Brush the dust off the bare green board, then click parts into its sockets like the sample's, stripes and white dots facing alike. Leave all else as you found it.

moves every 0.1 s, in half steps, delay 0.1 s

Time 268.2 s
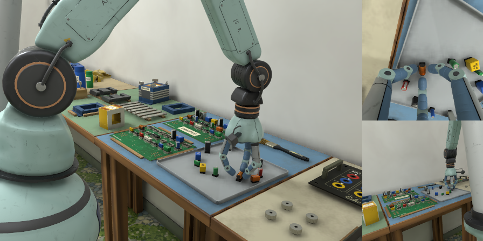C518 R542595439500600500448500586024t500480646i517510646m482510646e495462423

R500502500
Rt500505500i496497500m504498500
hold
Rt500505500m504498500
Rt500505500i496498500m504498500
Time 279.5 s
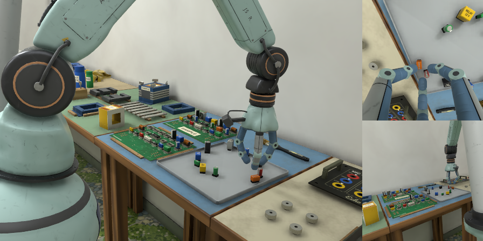C518 R551588436500600500515500599024t500480647i517510646m482510646e496461420

R503510495
R500502500500500498500
hold
hold
R498512502
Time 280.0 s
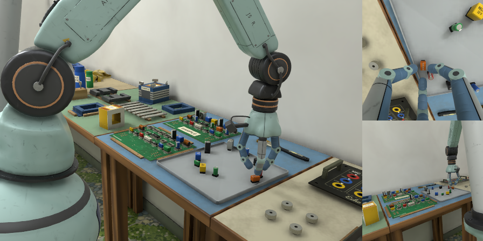C518 R552589436500600500515500599024t500480647i517510646m482510646e496462420

R498524502500498500500
R498528502
R500526502
R500516500
R500506500
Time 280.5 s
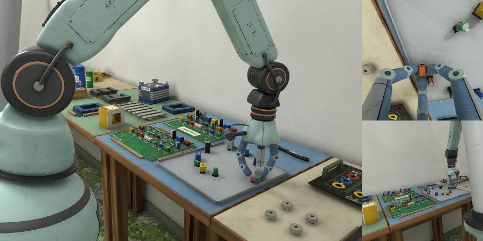C518 R552595436500600500514500599024t500480647i517510646m482510646e499465421

hold
Rt500505500i496498500m503498500
hold
Rt500505500i496498500m503498500
Rt500505500i496498500m504498500
Rt500503500i498499500
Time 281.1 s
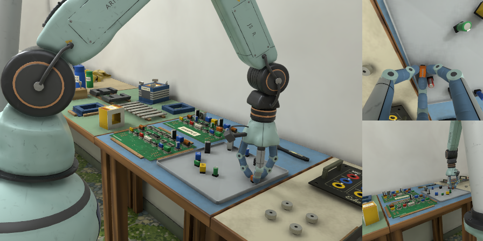C518 R552595436500600500514500599015t500486647i514508647m486508647e499465421

Rt500501499m500500501
Rt500504498i495496497m504498498
Rt500507496i491494494m508495495
Rt500509495i488493493m511493493
Rt500509496m510494495
Rm509495495
